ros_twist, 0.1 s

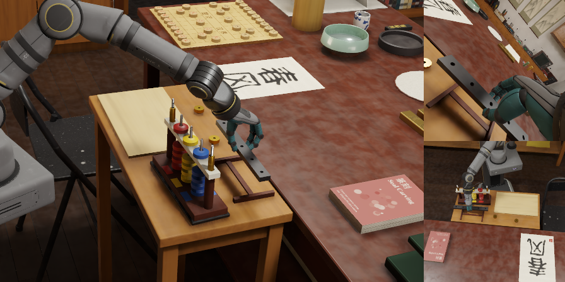R 528 -321 95, 0 0 -100, 94 -35 0, 22, tips 13 22 104, 20 56 105, 6 57 105. Base. Camera -472 -1236 944, 60 60 -53, 74 -67 6

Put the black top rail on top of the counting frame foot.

twist: {linear: {x: -0.145, y: 0.053, z: 0.159}, angular: {x: 0.01, y: 0.02, z: 0.08}}
gripper: {position: 0.007}
thumb: {thumb_x: 0.000, thumb_y: 0.000, thumb_z: 0.000}
index: {index_x: 0.000, index_y: 0.000, index_z: 0.000}
middle: {middle_x: 0.000, middle_y: 0.000, middle_z: 0.000}
cmd_vel: {linear: {x: 0.000, y: 0.000}, angular: {z: 0.00}}
